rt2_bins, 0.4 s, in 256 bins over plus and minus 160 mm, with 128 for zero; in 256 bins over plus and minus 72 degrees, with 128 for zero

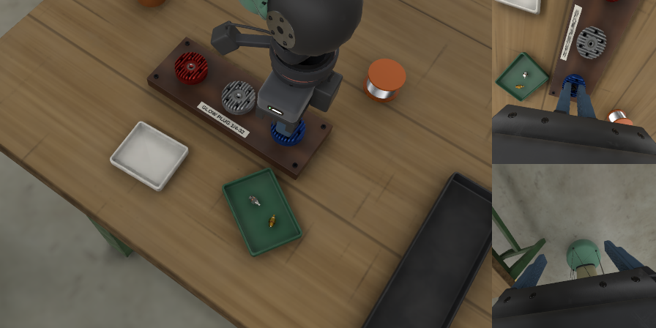R 641 3 236, 0 0 -100, 0 -100 0, 110. L 721 736 50, 0 0 -100, -20 98 0, 13. Camera 873 446 619, -25 33 -91, 76 65 3

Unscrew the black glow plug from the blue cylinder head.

0 128 128 128 128 128 128 0 128 128 128 128 128 118 225
